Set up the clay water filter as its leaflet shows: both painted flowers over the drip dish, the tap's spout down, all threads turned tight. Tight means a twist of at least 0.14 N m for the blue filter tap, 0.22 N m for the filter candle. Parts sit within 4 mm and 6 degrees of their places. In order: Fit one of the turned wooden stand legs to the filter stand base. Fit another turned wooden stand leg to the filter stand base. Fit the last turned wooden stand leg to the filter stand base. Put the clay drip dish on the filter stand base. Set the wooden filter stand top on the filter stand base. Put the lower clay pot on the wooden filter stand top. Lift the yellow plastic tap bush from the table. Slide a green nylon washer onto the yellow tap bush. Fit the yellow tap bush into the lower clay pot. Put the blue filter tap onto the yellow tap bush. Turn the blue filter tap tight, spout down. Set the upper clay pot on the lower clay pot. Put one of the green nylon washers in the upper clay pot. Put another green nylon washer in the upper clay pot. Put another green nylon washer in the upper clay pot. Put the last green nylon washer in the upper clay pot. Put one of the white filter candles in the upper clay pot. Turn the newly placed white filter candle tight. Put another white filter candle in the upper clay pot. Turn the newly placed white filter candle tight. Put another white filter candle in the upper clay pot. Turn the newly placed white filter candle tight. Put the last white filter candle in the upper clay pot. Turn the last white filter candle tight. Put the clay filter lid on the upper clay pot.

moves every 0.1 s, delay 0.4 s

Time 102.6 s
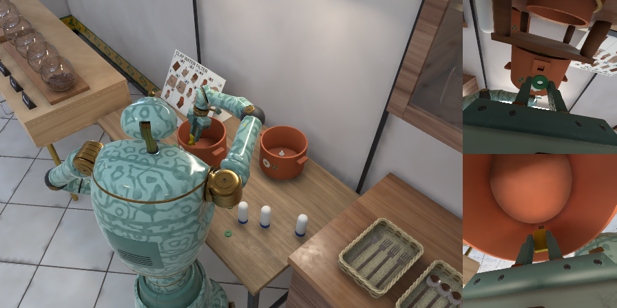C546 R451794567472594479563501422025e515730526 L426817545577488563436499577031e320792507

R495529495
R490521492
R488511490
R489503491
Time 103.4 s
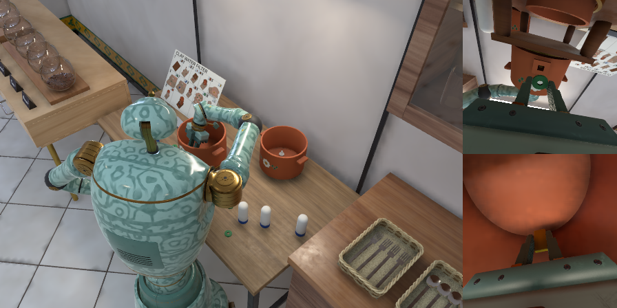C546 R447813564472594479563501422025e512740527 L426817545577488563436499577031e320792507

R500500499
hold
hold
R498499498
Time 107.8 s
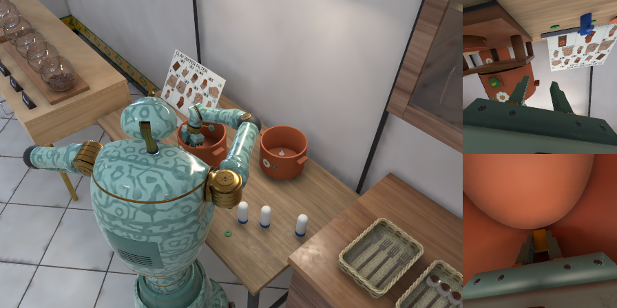C546 R443813561472594479563501422025e512740527 L393823577577513562448455573044e307766514

L515506558508505521500
L513507551511509528500
L511508543514514537500
L506506529516518541500
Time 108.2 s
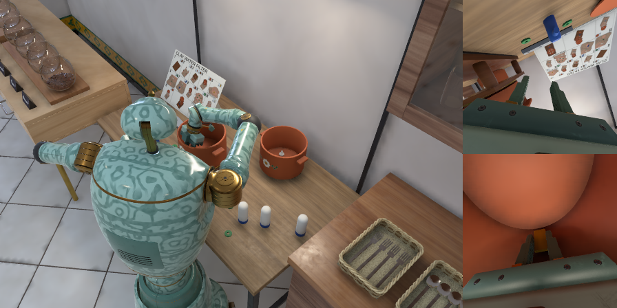C546 R443813561473594479563501422025e512740527 L396826603575526561466435569044e314770525

L502505515515520540500
L498505505513524539500
L495504501511526538500
L494501500508522530500
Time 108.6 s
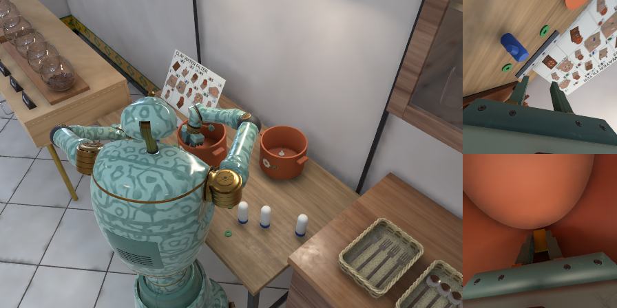C546 R443813561472594479563501422025e512740527 L400829621568550554515418556044e327759544

L497501498504515519500
L499502497501511513500
L500502497501510511500
L500502498502510511500
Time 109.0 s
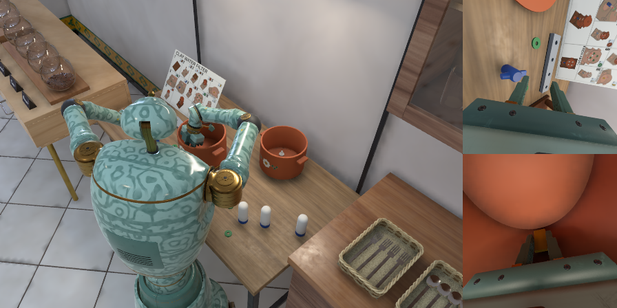C546 R443813561472594479563501422025e512740527 L399830623553573544569433528044e341738556

L500502497501511511500
L498501497501514513500
L497501497502524520500e511498504
L498502496502534527500e514504505
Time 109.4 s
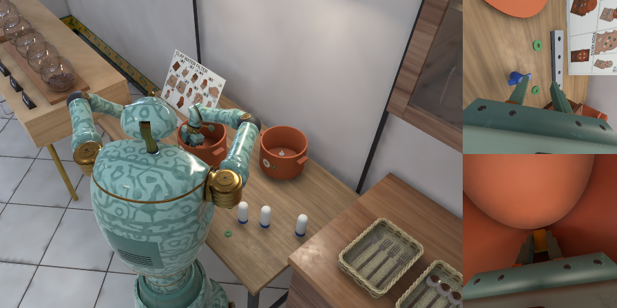C546 R443813561472594479563501422025e512740527 L398831622546580539583446514044e345735558

L497502496500540528500e514511505
L496501496497541526500e517516506
R499500499 L495501495494541524500e520518506
L496500496493538521500e524518506
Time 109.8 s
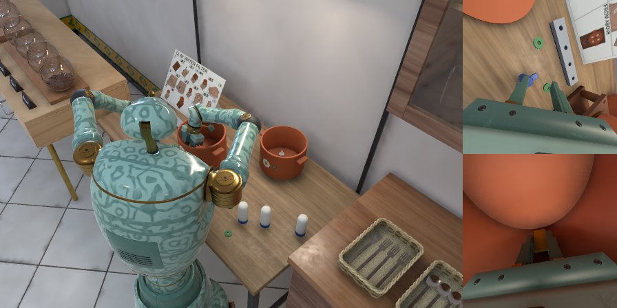C546 R443813561472594479563501422025e512740527 L397832621533591527594471483044e350735559

L497500496492532516500e526514505
L499500497493524510500
L500500498496513505500
hold
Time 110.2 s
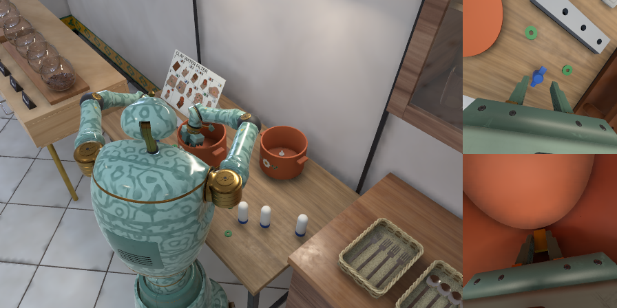C546 R443813561472594479563501422025e512740527 L395832620508599507574499433044e357742562

L500499499
hold
hold
L500509500
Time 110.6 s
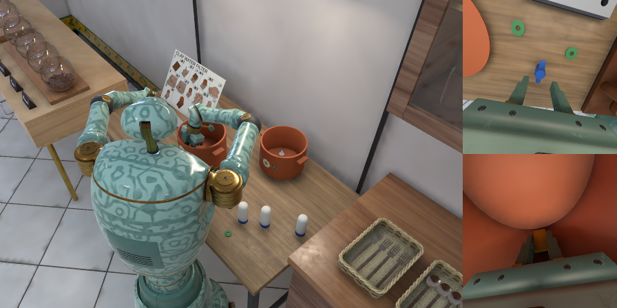C546 R443813561472594479563501422025e512740527 L395832619499600499557500418044e364744563

L501519500501500500500
L501524499
L501522499
L500521499
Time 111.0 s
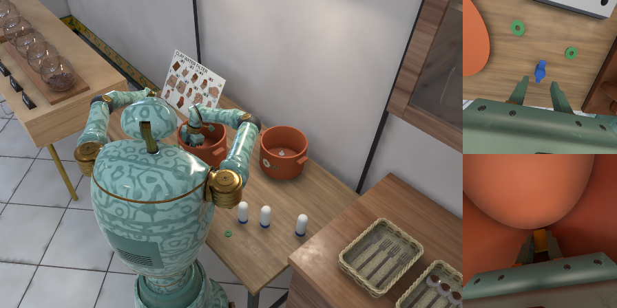C546 R443813561472594479563501422025e512740527 L395834619499600500557500418044e364745563

L500518500
L500511500
hold
hold
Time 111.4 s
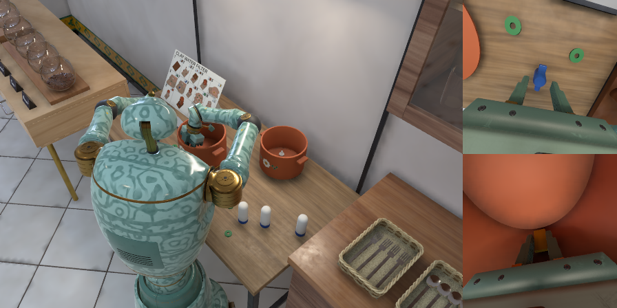C546 R443813561472594479563501422025e512740527 L395843619499600500557500418044e367752562

hold
L500500500500500500480
hold
L500499499
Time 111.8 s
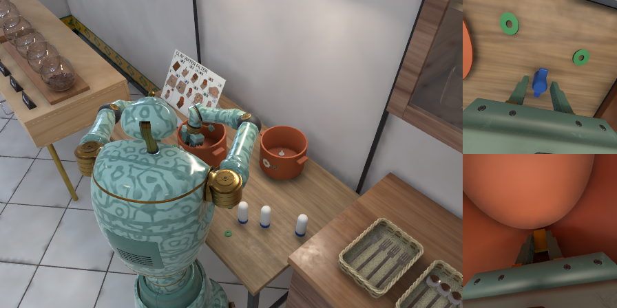C546 R443813561472594479563501422025e512740527 L395846619499600500557501418044e369755562

L500499499500500500494
hold
hold
hold
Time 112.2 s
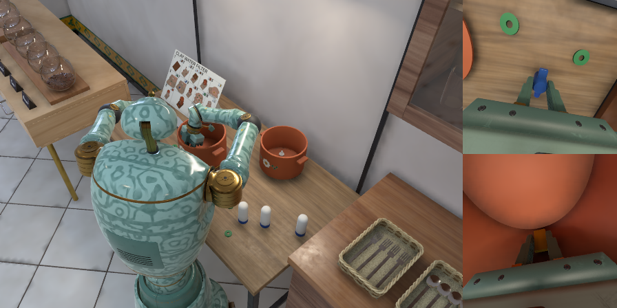C546 R443813561472594479563501422025e512740527 L395847619499600500557500418027e369755562

hold
L500483500
L500464500501500499500
L500448500502500498500
L500444500504500495500
L503448502509499487500
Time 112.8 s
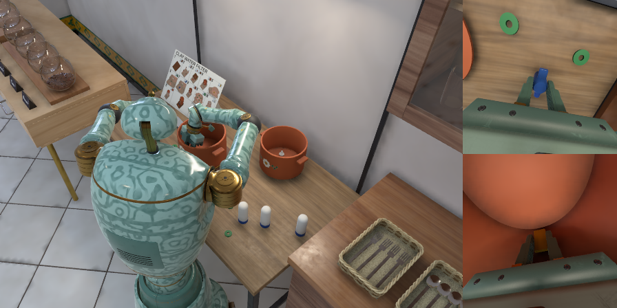C546 R443813561472594479563501422025e512740527 L395845619499600500557501418027e368753562

L505458503515499480500
L506471504518499475500
L507481504520499473500
L507490503520499473500
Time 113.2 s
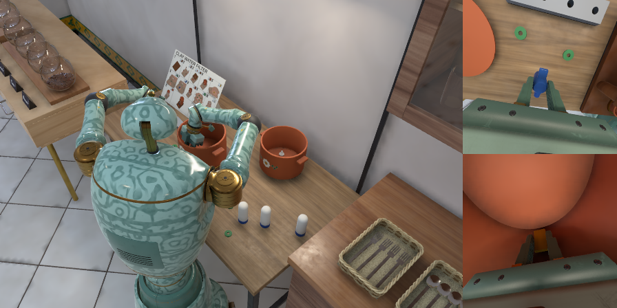C546 R443813561472594479563501422025e512740527 L396823620508599509558502418027e354737561

L506492501520499473500
L504493496520499472500
L501492489519499473500
L497493480516499477500
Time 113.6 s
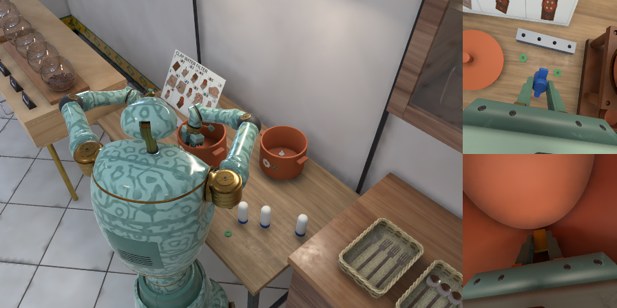C546 R443813561472594479563501422025e512740527 L399814622541584535560504420027e333739552

L495495473513499482500e474524468
L494495468511499485500e475525466
L491495457509500488500e474515463
L488496445507500491500
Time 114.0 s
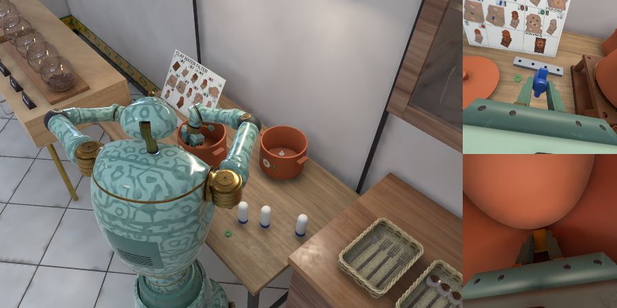C546 R443813561472594479563501422025e512740527 L399812618566553554562503422027e320749540

L489497439505500492500
L493498438505500493500
L503498439505501493500
L512497440505501493500
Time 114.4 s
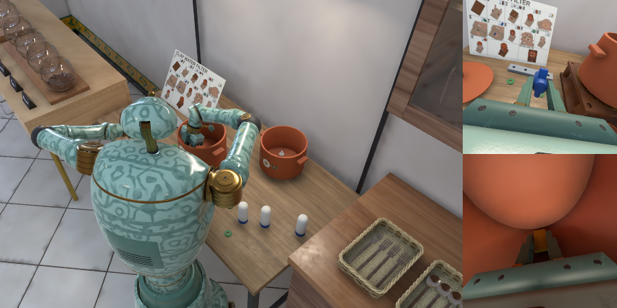C546 R443813561472594479563501422025e512740527 L395810600572534560563502423027e309755525

L524498444505500493500
L533498448505500493500
L538498452504500494500
L540499454504500494500
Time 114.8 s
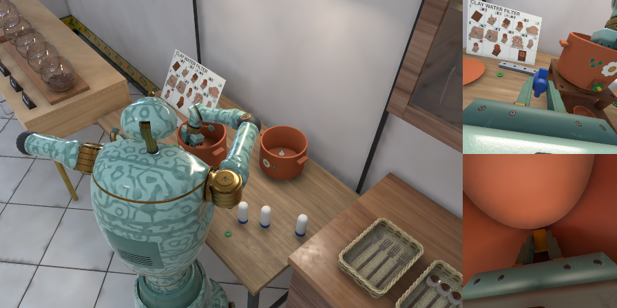C546 R443813561472594479563501422025e512740527 L396809575575522562563502422027e304752516

L538505456504500494500e523544511
L534512461505500493500
L525519473504501494500
L515524483503501495500
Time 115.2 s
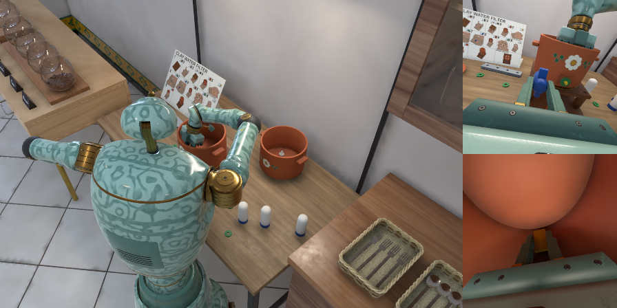C546 R443813561472594479563501422025e512740527 L411808555577511563564501423027e308764519

L506516492
L501506497
hold
L500500500
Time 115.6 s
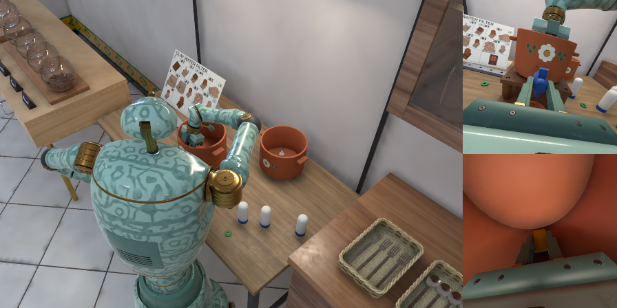C546 R443813561472594479563501422025e512740527 L422816543577500564564500423027e318781521

hold
hold
L507500507499500499500
L515500513497499498500
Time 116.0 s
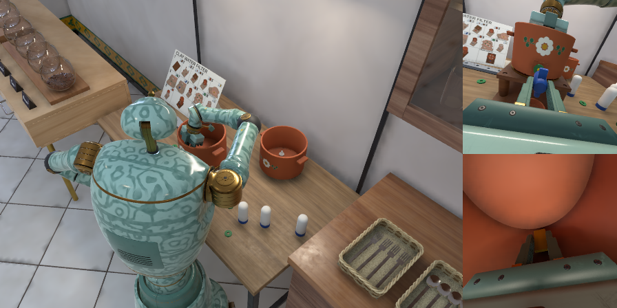C546 R443813561472594479563501422025e512740527 L423817542577500563563500423027e318782520

L517500515
L515500513498500499500
L511500509
L508500506
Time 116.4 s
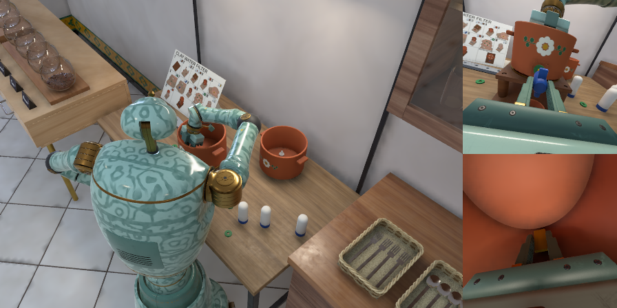C546 R443813561472594479563501422025e512740527 L426818545577500564564498423027e321784522

hold
hold
hold
L501499500516500514500e503498506
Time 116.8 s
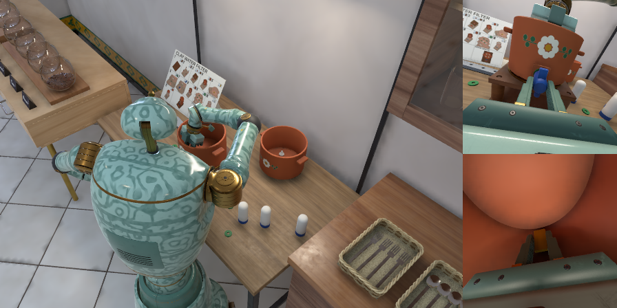C546 R443813561473594479563501422025e512740527 L431818549577500564564496423027e324786524

L501499500533500527500
L501500501539500532500
L501500500540500532500
L501500500540500533500e505496510
